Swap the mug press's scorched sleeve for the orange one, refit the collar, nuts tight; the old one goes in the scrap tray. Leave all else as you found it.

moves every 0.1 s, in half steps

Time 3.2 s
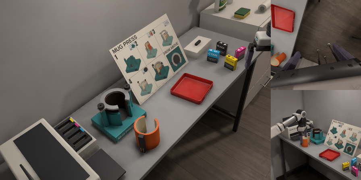C542 R600637414497600504599504488110e669603355

hold
B505499500
B518498500
B535496500
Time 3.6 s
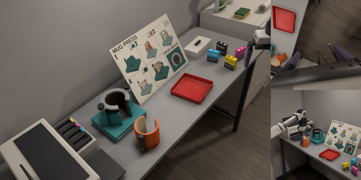C542 R599637417497600504599504488110e668603357

B547495500
B549495500
B540496500
B523498500
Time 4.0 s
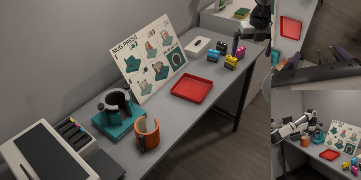C542 R594638436497600504599504488110e663603375

hold
hold
hold
hold
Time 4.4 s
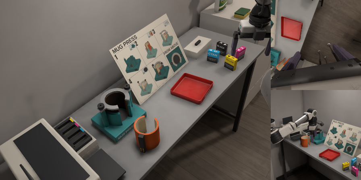C542 R594637435497600504599504488110e663603377

hold
hold
R497500499
R478504500500506500500
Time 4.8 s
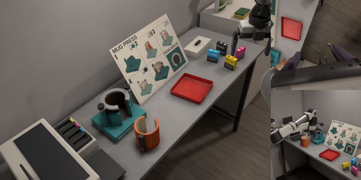C542 R594637435497600504599504488110e663603377

R453506502500514500500
R421510503498524501500
R397514502498530501500
R382516502497534499500
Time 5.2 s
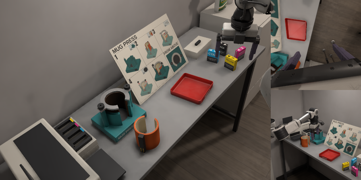C542 R577640436497600503596504471110e656599385

R380516502499536498500
R379516504500536500500
R379516504498536501500e413488568
R379516504498536501500e407514574
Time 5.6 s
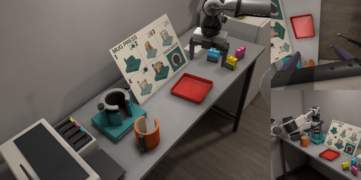C542 R552643436498600502585502447110e639593399

R376516504500536500500e402516570
R378518503500534500500
R378516503500534500500
R379516504501536502500
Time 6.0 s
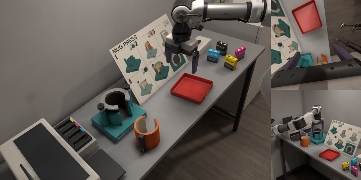C542 R527646437499600501570501428110e618594411

R379516504501536502500
R379516504500536500500
R377516505498536501500
R377516505500536500500
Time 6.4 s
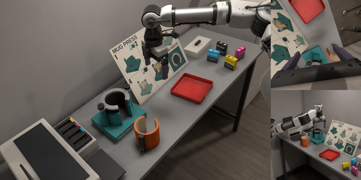C542 R503650437500600500549500413110e594594416

R379516504501536502500
R382514502501534502500
R391514504501532502500
R412512504500526500500
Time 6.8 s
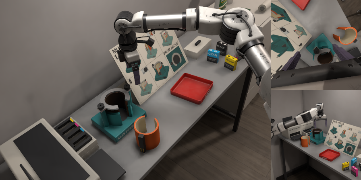C542 R480653438500600500528500404110e570596416

R440508503500518500500
R471504502
R489500502501504502500
hold
